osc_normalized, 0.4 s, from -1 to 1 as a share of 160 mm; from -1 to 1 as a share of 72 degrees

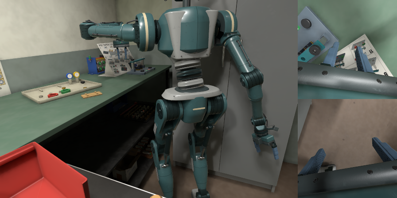R -156 -444 494, -27 -21 -94, -96 -5 29, 110. L 446 318 1045, 0 0 -100, -7 100 0, 39. Base. Camera -870 368 1181, 93 -16 -34, -19 -98 -5

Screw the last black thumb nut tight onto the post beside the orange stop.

[0.000, 0.000, 0.000, 0.000, 0.000, 0.000, -1.00, -0.125, 0.250, -0.065, -0.001, -0.004, 0.225, 0.29, 0.000, 0.000, 0.000]
